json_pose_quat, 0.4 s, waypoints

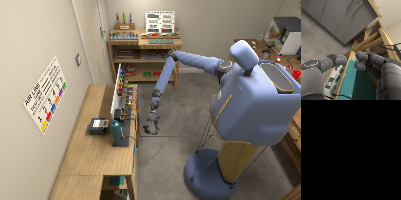R 636 -29 769, 13 87 -47, 76 22 61, 21, tips 0 -22 159, 15 21 160, -15 21 160. Base. Camera 657 935 2076, -1 -73 -69, -100 1 0
{"arm": {"position": [0.636, -0.029, 0.769], "rotation": [0.166, -0.393, -0.762, -0.487], "gripper": 0.021, "thumb": [0.000, -0.022, 0.159], "index": [0.015, 0.021, 0.160], "middle": [-0.015, 0.021, 0.160]}, "base": [0.000, 0.000, 0.000]}

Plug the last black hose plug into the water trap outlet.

{"arm": {"position": [0.648, -0.066, 0.674], "rotation": [0.174, -0.535, -0.583, -0.586], "thumb": [0.000, -0.022, 0.158]}, "base": [0.000, 0.000, 0.001]}
